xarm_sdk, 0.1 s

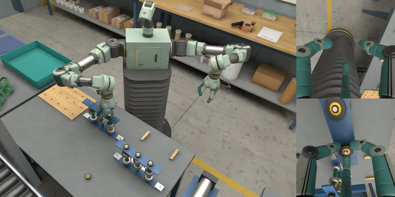R 434 -238 166, 0 0 -100, -13 99 0, 23, tips 0 -19 146, 19 7 146, -16 12 146. L 376 330 238, 0 0 -100, 100 -9 0, 60, tips 0 37 146, 33 -19 146, -33 -19 147. Base. Camera 1282 -138 1136, -70 9 -70, 8 100 5
right.set_servo_cartesian([433.9, -238.5, 166.4, 179.9, 0.0, -172.7])
right.set_gripper_position(139)
right.move_thumb(0.0, -19.3, 145.6)
right.move_index(18.5, 7.3, 145.9)
right.move_middle(-15.7, 11.8, 145.6)
left.set_servo_cartesian([376.2, 330.1, 237.8, 179.9, -0.1, 84.6])
left.set_gripper_position(356)
left.move_thumb(0.0, 37.5, 146.2)
left.move_index(32.8, -19.2, 146.3)
left.move_middle(-33.0, -18.7, 146.8)
base.move(0.0, 0.0, 0.0)

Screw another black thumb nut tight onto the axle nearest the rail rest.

right.set_servo_cartesian([433.0, -237.5, 168.1, 179.9, -0.1, -198.8])
right.set_gripper_position(49)
right.move_thumb(0.0, -2.0, 137.1)
right.move_index(-8.0, 0.2, 131.9)
right.move_middle(3.3, -5.5, 132.6)
left.set_servo_cartesian([375.9, 330.4, 237.7, 179.9, 0.0, 84.6])
left.set_gripper_position(357)
left.move_thumb(0.0, 37.7, 146.3)
left.move_index(32.9, -19.4, 146.3)
left.move_middle(-32.5, -18.9, 147.1)
base.move(-0.3, 0.0, 0.0)
